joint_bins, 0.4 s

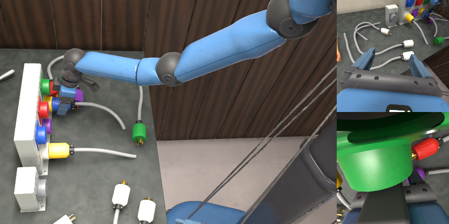R joints 37 34 46 7 -66 -26, 566 -548 871, 25 -5 -97, -21 -98 0, 68. L joints -8 -30 121 45 -47 120, 386 55 990, 61 -62 -50, -74 -67 -7, 94. Torso joints 802. Base. Camera 635 278 1909, -33 -53 -78, -93 34 16

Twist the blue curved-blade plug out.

128 128 128 128 128 128 76 128 128 128 128 128 128 255 128 128 128 128
